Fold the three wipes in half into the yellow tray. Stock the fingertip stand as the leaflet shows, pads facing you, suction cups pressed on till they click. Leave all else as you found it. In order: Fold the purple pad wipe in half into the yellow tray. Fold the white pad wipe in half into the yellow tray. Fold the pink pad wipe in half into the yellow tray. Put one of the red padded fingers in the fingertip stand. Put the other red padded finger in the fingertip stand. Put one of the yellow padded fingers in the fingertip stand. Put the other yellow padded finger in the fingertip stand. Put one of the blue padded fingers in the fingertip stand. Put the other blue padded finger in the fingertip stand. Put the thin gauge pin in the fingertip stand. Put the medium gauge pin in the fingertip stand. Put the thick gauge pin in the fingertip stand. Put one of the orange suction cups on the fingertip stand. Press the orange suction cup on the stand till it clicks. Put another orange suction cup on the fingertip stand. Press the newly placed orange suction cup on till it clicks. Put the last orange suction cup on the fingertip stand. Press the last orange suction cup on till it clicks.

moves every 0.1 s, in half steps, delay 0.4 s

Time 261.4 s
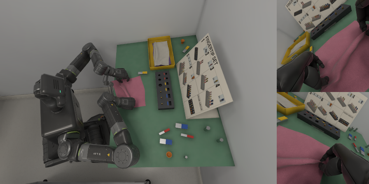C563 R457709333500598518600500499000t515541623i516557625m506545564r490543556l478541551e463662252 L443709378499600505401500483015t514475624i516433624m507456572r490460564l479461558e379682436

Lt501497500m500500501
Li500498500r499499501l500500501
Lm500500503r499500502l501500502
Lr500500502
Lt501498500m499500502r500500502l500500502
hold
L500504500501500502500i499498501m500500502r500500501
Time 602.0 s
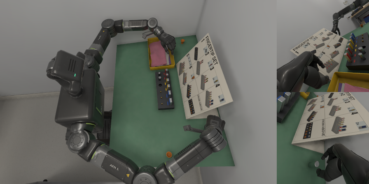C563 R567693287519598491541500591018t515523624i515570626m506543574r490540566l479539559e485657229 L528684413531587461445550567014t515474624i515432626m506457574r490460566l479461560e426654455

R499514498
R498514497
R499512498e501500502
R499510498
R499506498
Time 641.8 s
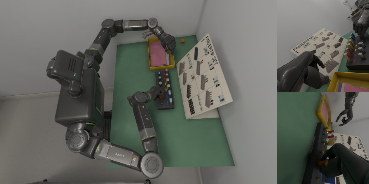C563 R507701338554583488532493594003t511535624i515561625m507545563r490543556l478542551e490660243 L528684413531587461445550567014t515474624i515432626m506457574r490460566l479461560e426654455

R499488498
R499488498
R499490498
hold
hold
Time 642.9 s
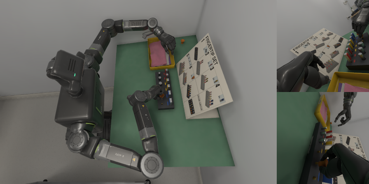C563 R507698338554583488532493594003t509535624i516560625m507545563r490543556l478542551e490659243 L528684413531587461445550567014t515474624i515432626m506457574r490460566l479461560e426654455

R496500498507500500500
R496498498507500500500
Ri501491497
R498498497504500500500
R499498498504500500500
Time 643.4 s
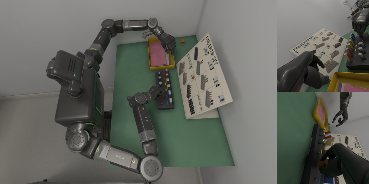C563 R507699338553584494532487594003t509535624i517560625m507545563r490543556l478542551e489661241 L528684413531587461445550567014t515474624i515432626m506457574r490460566l479461560e426654455

Rt504509497i500491497
R499498498
hold
hold
hold
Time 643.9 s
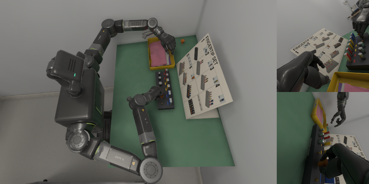C563 R506699338553585497532483593003t509535624i517560625m507545563r490543556l478542551e489663239 L528684413531587461445550567014t515474624i515432626m506457574r490460566l479461560e426654455

R500498496
R500500496
hold
R499502498
R499502498
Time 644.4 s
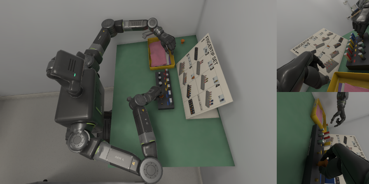C563 R506699338553585497532483593003t511534623i516560625m507545563r490543556l478542551e488663239 L528684413531587461445550567014t515474624i515432626m506457574r490460566l479461560e426654455

R499504498
hold
R497502499
R497502499
hold
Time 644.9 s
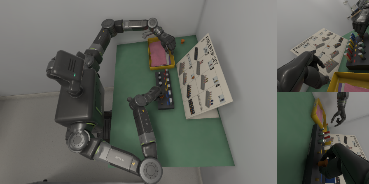C563 R507699338553585497532483593003t511534623i516560625m507545563r490543556l478542551e488663238 L528684413531587461445550567014t515474624i515432626m506457574r490460566l479461560e426654455

R498502497
R498502497
R498504497
R499502498
R499502498
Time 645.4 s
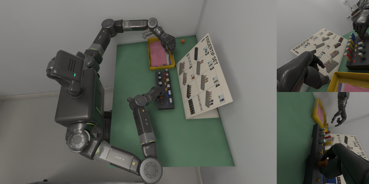C563 R507700338553585497532483593003t511534623i516560625m507545563r490543556l478542551e488664238 L528684413531587461445550567014t515474624i515432626m506457574r490460566l479461560e426654455

hold
hold
hold
Rt502505499i501496499
Rt500501500i500499500
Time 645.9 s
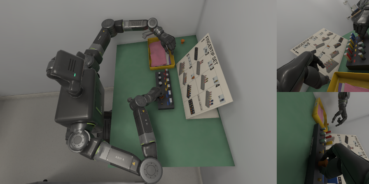C563 R507702338553585497532483593003t511534623i516560625m507545563r490543556l478542551e488665238 L528684413531587461445550567014t515474624i515432626m506457574r490460566l479461560e426654455

Rt500499500i500501500
Rt500498500i499501500
Rt500498500i499502500
Rt501497500i500503500
Rt502490500i500508500m500499504r500498503l500498503
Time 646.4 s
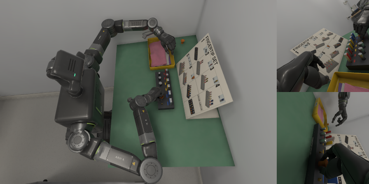C563 R507701338553585497532483593005t510533624i516561626m507545563r490543556l478542551e488665238 L528684413531587461445550567014t515474624i515432626m506457574r490460566l479461560e426654455

Rt504486500i500510500r500497504l500499503
Rt506485501m500499507r500498506l501498506
Rt506488501m499500506l501500504
Rt506491501m499500506
R498504497t507492501r500500502l500500502
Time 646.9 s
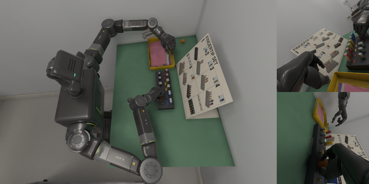C563 R507701338553585497532483593014t511527623i515568626m507544565r490541558l478541552e488665238 L528684413531587461445550567014t515474624i515432626m506457574r490460566l479461560e426654455

Rm500500502r500500502
R497504495t507494501r500500502
R495502496r500500502l501500501
Rt508495501
R495500499l500499501
R495500499l500499501
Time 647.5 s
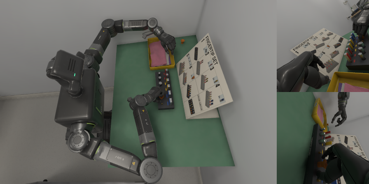C563 R507701338554584497532483593025t513518624i515574626m506543573r490540564l478540558e488664239 L528684413531587461445550567014t515474624i515432626m506457574r490460566l479461560e426654455

R495498499t507497501
Rt506498501
Rt505499501
R496502498t504500501
Rt504501500
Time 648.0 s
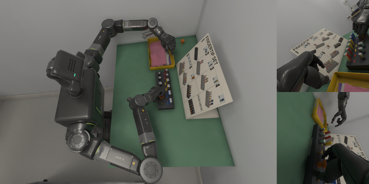C563 R506700338554584497532483593027t516516624i515574626m506543574r490540566l478539560e488664239 L528684413531587461445550567014t515474624i515432626m506457574r490460566l479461560e426654455

R496502498t503501500
R492496498t503502500
R488490500502500503500
R488480500503502510500t502502500
R495474499503504517500t498501499
R500472496501504525500t496501499e502470499
R504476491501504530500e499470491
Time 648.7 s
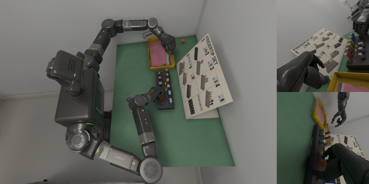C563 R505699338553585497532483593025t519518625i515574626m506543574r490540566l479539560e489664239 L528684413531587461445550567014t515474624i515432626m506457574r490460566l479461560e426654455

R504480488501506530500
R503486486503506528500
R502490485502504527500
R501494483503504524500
R501496483501504521500
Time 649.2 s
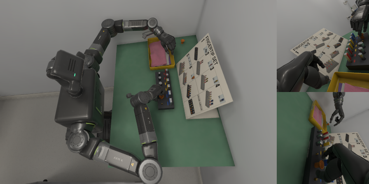C563 R505695337537593497538488592024t516520624i515574626m506543574r490540566l479539560e489659238 L528684413531587461445550567014t515474624i515432626m506457574r490460566l479461560e426654455

R500496484501504518500
R501496486500504516500
R499498487501502513500
R498498489500502512500
R499498491501502509500
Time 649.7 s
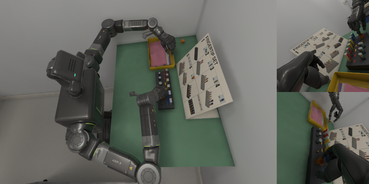C563 R505694334517598497543495590024t516520624i515574626m506543574r490540566l479539560e488657235 L528684413531587461445550567014t515474624i515432626m506457574r490460566l479461560e426654455

hold
hold
hold
hold
R498504497
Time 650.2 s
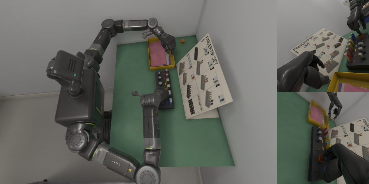C563 R505693332507600497545500589024t516520624i515574626m506543574r490540566l479539560e487658233 L528684413531587461445550567014t515474624i515432626m506457574r490460566l479461560e426654455

R498508497
R498512497
R498514497
R498516497
R498516497
R498518497
R499518494
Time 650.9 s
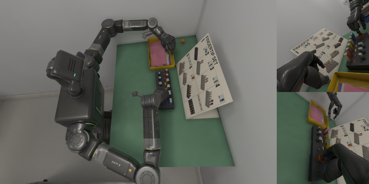C563 R505694332508600497545499589024t516520624i515574625m506543574r490540566l479539560e487658233 L528684413532587461445550567014t515474624i515432626m506457574r490460566l479461560e426654455

R499518494
R499520494m500500501
hold
R497522495i500501501
R499524494i500502501
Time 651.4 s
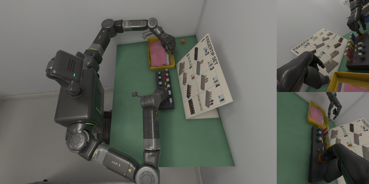C563 R505694332508600499545497589024t516520624i515574625m506543574r490540566l479539560e486659233 L528684413531587461445550567014t515474624i515432626m506457574r490460566l479461560e426654455

hold
R499526494
R499528494
Ri500503501
R502500499500500500500
Ri500504502
R502500499
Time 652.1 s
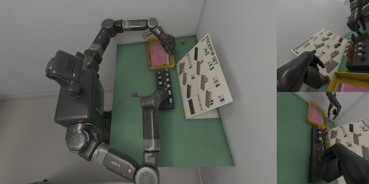C563 R505695332509600500545496589023t516520624i515572625m506543574r490540566l479539560e486659232 L528684413532587461446550567014t515474624i515432626m506457574r490460566l479461560e426654455

hold
Ri500502500
hold
Rt500501500i500500499
R499498498t500498500i500503499
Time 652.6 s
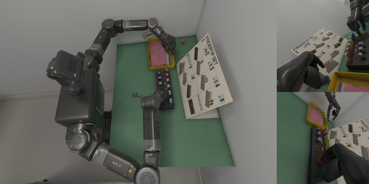C563 R505694333510600501545495589024t516520624i515574626m506543574r490540566l479539560e486660232 L529685413531587461445550567014t515474624i515432626m506457574r490460566l479461560e426654455

R498492501
R502488508498500501500
R506488515497500502500i500499500
R509494518495500503500
R510498520
R508504516496500500500
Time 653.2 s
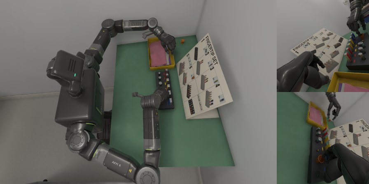C563 R505694333509600500545496589027t515518624i515577625m506543575r490540566l479539560e486659233 L528684413531587461445550567014t515474624i515432626m506457574r490460566l479461560e426654455

R505508513
R502512508498502501500 L498498497
R499512503
R499512498500500500500
R498512497
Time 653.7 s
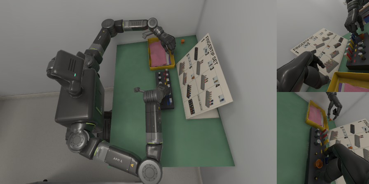C563 R508694337508600496545500589027t515518624i515576625m506543574r490540566l479539560e489658239 L528684413531587461445550567014t515474624i515432626m506457574r490460566l479461560e426654455

R498510497
R499508498
R499504498
hold
hold
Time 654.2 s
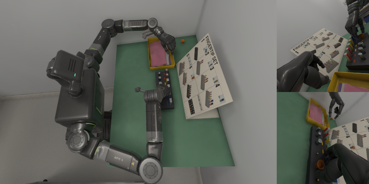C563 R508697338507600496545501589027t515518624i515576625m506543574r490540566l479539560e489659240 L528684413531587461445550567014t515474624i515432626m506457574r490460566l479461560e426654455

R498494497t500501500
R498492497t500505500i500496500
hold
Rt500504500i500496500
Rt500504500i500496500
Ri500496500
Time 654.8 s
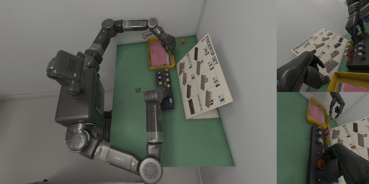C563 R508697338507600496545501589026t515518624i515576625m506543574r490540566l479539560e489660240 L528685413531587461445550567014t515474624i515432626m506457574r490460566l479461560e426654455

Rt499504500i499496500
Rt499499500i499496500
Ri500495500
Ri501495500
Rt500504499i500497499
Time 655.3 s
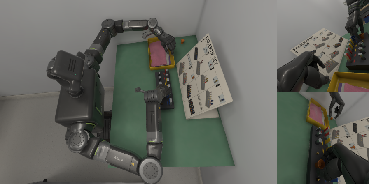C563 R508697338507600496545501589017t516524624i515569625m506543574r490540566l479539560e489660240 L528685413531587461445550567014t515474624i515432626m506457574r490460566l479461560e426654455

Rt501509499i501494498m500500498r500500498l500501498
Rt501511498i501491497m500500497r500500497l501500497
Rm500500497r500500497l501501497
Ri501490498m500500497r500500497l501501497
R497496499m500500497r500500497
Rm500500497r500500497l500500498
R497494499m500500497r500500497l500500498
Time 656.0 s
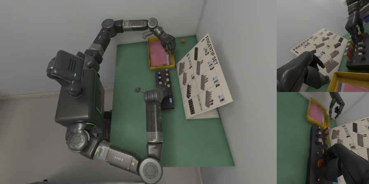C563 R508697338507600495545501589014t515526624i515566625m506543573r490540564l479539558e489660240 L528685413531587461445550567014t515474624i515432626m506457574r490460566l479461560e426654455

hold
Rm500500497r500501497l500501498
R499494498
Rm500500497l500501498
R499492498
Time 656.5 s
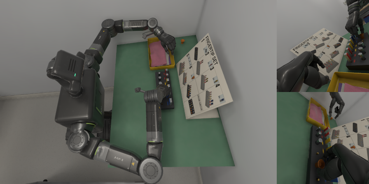C563 R508697338507600495545501589014t515526624i515566625m506543568r490540560l479540554e489660240 L529685413531587461445550567014t515474624i515432626m506457574r490460566l479461560e426654455

Rt500510498m500501498r500502499
hold
R497498499
hold
hold
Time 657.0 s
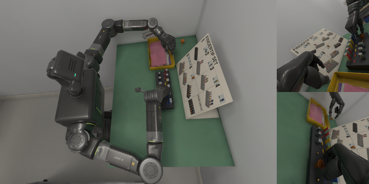C563 R508697338507600495545501589014t515525624i515566626m506544564r490541557l478542551e489660240 L528685413531587461445550567014t515474624i515432626m506457574r490460566l479461560e426654455

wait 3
Rt500506499i501495499
Rt500501500i500499500
Rt500499500i500501500
Rt500499500i500502500
Rt500498500i500502500
Rt500498500i500503500
Rt500494500i500507500m500499504r500498502l500499501
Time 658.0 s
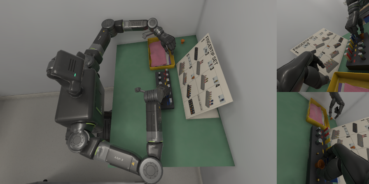C563 R508697338507600496545501589017t514524625i515567626m506544563r490543556l478542551e489660240 L528685413531587461445550567014t515474624i515432626m506457574r490460566l479461560e426654455

Rt500496500m500499507r500498506l501498505
Rm500499508r500500505l500499504
Rt501500500m500500506r500500503l500499503
Rm500500504r500500502l500500502
hold
Rm500500502r500500502l500500502
Rr500500502
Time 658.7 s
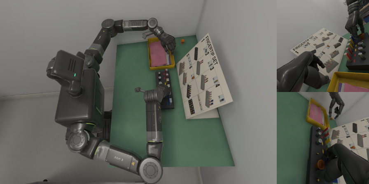C563 R508697338507600496545501589025t514519625i515575626m506543569r490541561l478540555e489660240 L528685413531587461445550567014t515474624i515432626m506457574r490460566l479461560e426654455

Rl500500502
Rr500500502
Rl501500501
Rr500499501
hold
R498496497 Lt500502500i500499499
R498486497 L501496502503498501500t500505500i500495499
R498472497 L504496507503496501500t500505500
R498462492499500498500 L508496514508492502500
R497460483500498496500 L512498521511488503500
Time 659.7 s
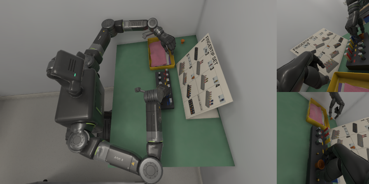C563 R508697338507600496545501589025t515519625i515575626m506543574r490540566l479540559e489660240 L528685413531587461445550567014t515474624i515432626m506457574r490460566l479461560e426654455

R492468467498494492500 L519498528516482504500
R491482454497490488500 L524500532520478507500
R489492446496488486500 L526500536523474507500
R490494443496488486500 L527500537523474507500
R490494443495488484500 L528500539525474506500
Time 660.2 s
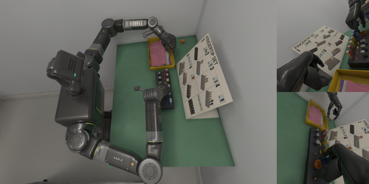C563 R508691337509600495545500589025t515519625i515575626m506543574r490540566l479540559e489657239 L530685416532589466442546567022t515479624i515427625m506457574r490460566l479461560e426653455

R490494443495488484500 L528500539525474506500
R488494442495488484500 L530500538525474506500
R488494442496488486500 L528500539523474507500e527468486
R489496439496488486500 L530504538523474507500e532470483
R488498437495488484500 L531506540522474506500
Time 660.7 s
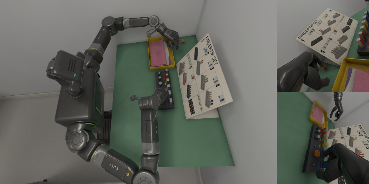C563 R506688325520598494536498593025t515519625i515575626m506543574r490540566l479540559e484656228 L537686426531594489426531560022t515479624i515427625m506457574r490460566l479461560e429649454

R490502436495488484500 L531510540522476506500
R490502436495488484500e445496442 L530512538521480504500
R490504436496488486500 L528516535518482503500
R489506439496488486500 L528518532515484502500
R490508441496490486500 L526520531514486503500
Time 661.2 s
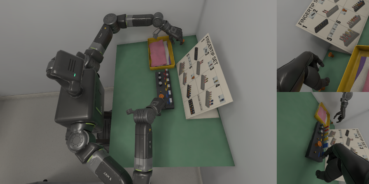C563 R505688311534594493527498596025t515519625i515575626m506543574r490540566l479540559e475656214 L544687437525596513413516547022t515479624i515427625m506457574r490460566l479461560e435643451

R492508447497490488500 L524518528512488504500
R492506451496492489500 L522518524509488504500
R492506456497492490500 L521514523508490502500
R493506460497492490500 L517512520508492502500
R495504464498494492500 L514512520508492502500
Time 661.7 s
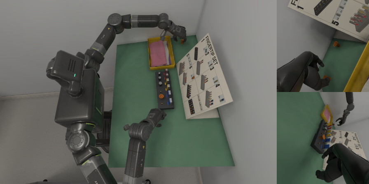C563 R503689296546589494517498599025t515519625i515575626m506543574r490540566l479540559e460656200 L551691447518594529407507535022t515479624i515427625m506457574r490460566l479461560e443641446

R495502468499494494500 L512510516508492502500
R495502473499496494500 L513508513507494500500
R496502477499496494500 L509506511504496500500
R495502484 L507504508504496500500
R497500490499498498500 L503502505
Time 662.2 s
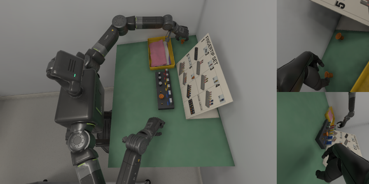C563 R502690286554584495510499600025t515519625i515575626m506543574r490540566l479540559e447657192 L556696453512592537404502528022t515479624i515427625m506457574r490460566l479461560e450642442

hold
R499498498
L497496499
hold
hold
